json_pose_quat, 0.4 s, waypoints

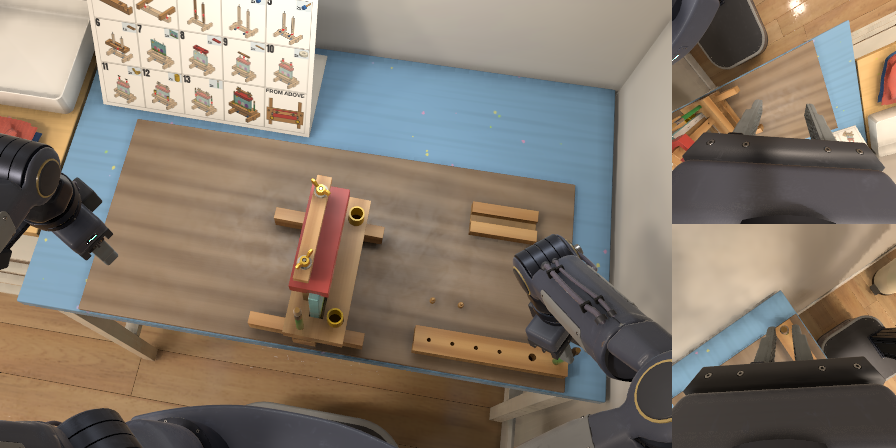R 349 -406 134, -25 -43 -87, -87 49 0, 22. L 342 300 309, -1 0 -100, 50 87 0, 60. Base. Camera 110 -91 1166, 34 7 -94, 18 -98 -1
{"right": {"position": [0.349, -0.406, 0.134], "rotation": [0.223, 0.487, -0.835, 0.128], "gripper": 0.022}, "left": {"position": [0.342, 0.300, 0.309], "rotation": [0.003, -0.257, -0.967, 0.001], "gripper": 0.060}, "base": [0.000, 0.000, 0.000]}

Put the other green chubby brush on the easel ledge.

{"right": {"position": [0.346, -0.411, 0.097], "rotation": [0.225, 0.488, -0.833, 0.131]}, "left": {"rotation": [0.001, -0.253, -0.968, 0.004]}, "base": [0.000, 0.000, 0.001]}
